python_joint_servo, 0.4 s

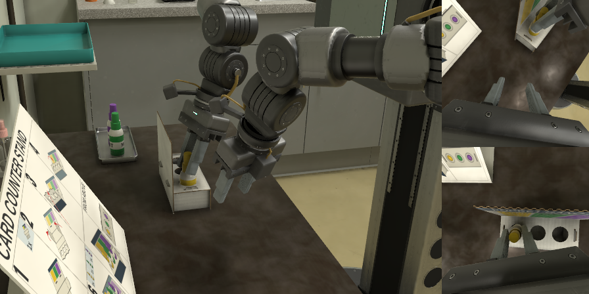R joints 102 -6 -116 98 -64 -13 6, 526 23 834, 37 5 -93, 12 -99 0, 26. L joints 95 45 -103 115 -56 1 -94, 504 191 859, 12 -39 -91, -96 -28 0, 45. Torso joints 656. Camera 860 949 1315, -37 -84 -41, -92 39 2
right.servo_j([1.787, -0.097, -2.018, 1.715, -1.120, -0.230, 0.112])
right.gripper.move(0.026)
left.servo_j([1.658, 0.781, -1.791, 1.999, -0.980, 0.019, -1.641])
left.gripper.move(0.045)
torso.move(0.656)

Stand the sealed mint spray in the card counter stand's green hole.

right.servo_j([1.799, -0.096, -2.008, 1.730, -1.129, -0.224, 0.125])
right.gripper.move(0.036)
left.servo_j([1.658, 0.781, -1.791, 2.000, -0.980, 0.018, -1.641])
